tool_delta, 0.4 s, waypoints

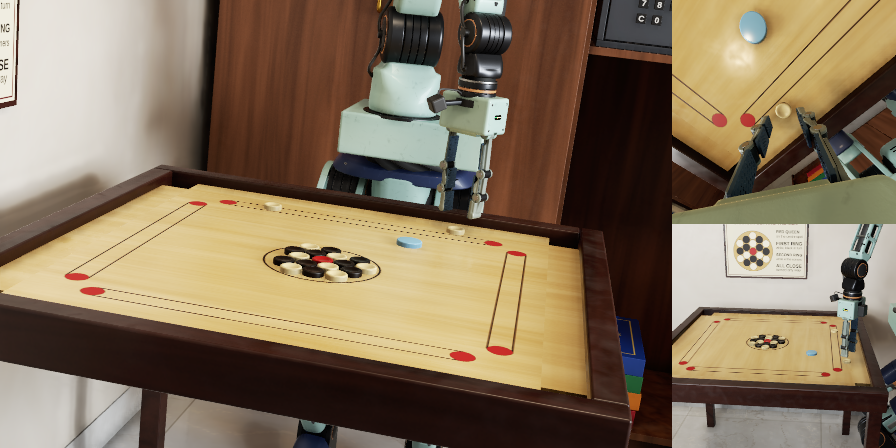R 252 374 1693, 0 100 0, -74 0 67, 45. Base. Camera 428, 3 25 97, 99 -11 0

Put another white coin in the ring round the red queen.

R497499529500500500500 B500500500
